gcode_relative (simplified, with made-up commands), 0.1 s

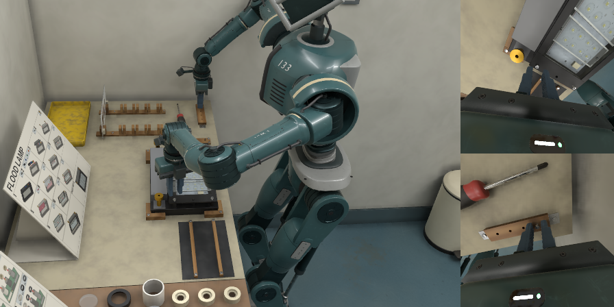R 291 -521 28, 1 -1 -100, -1 -100 1, 17. L 414 91 94, 1 1 -100, -94 -33 -1, 19. Base. Camera 461 1297 1124, -14 -80 -59, -99 12 7

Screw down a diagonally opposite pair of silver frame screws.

T1 G91 G1 X0.0 Y0.0 Z0.0 A0.0 B0.0 C0.0 S0.0
